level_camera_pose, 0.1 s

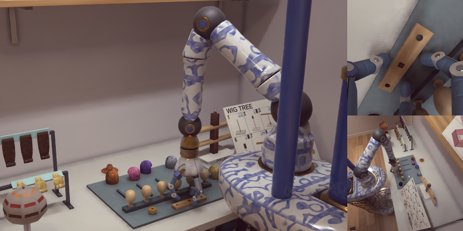R 57 715 1359, 0 100 0, -58 0 82, 52, tips 0 -34 147, 29 17 147, -30 17 147. Base. Camera 747, 0 30 95, 100 -1 0
R514679590500600500442500582052t500500500i500500500m500500500 B500500500

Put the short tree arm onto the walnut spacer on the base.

R514681590500600500442500582052
